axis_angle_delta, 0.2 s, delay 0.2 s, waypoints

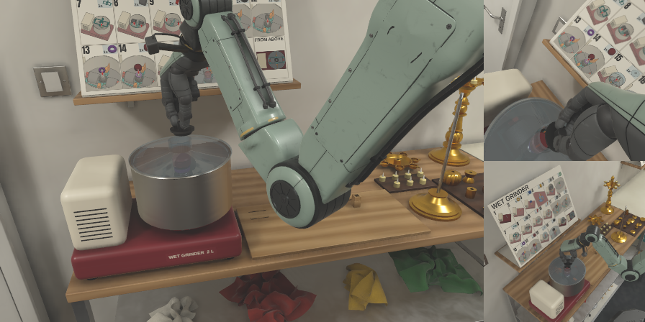R 598 -195 314, -1 0 -100, 87 -50 -1, 9, tips 20 40 148, 30 69 150, 8 68 150, -13 52 67. Base. Camera 115 381 562, 45 -78 -43, -87 -49 -3

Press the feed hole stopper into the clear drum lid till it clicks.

position: 0.6 0.5 -0.1; rotation: 0.40 -0.77 0.50 0.4; gripper: 0.0; thumb: -0.1 1.7 -0.5; index: -0.1 -0.7 -0.3; middle: 0.0 -1.0 -0.5; ring: 0.0 0.0 0.0
base: 0.0 0.0 0.0
